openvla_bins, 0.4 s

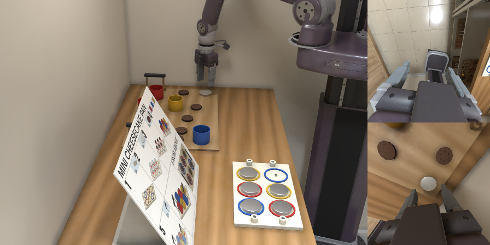R 89 -172 1724, 0 88 47, -57 -39 72, 61. L 659 51 968, 0 88 47, -95 -15 28, 94. Base. Camera 1594, 0 -88 -47

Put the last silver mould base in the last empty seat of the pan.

129 148 138 128 128 128 165 128 128 128 128 128 128 255 128 128 128
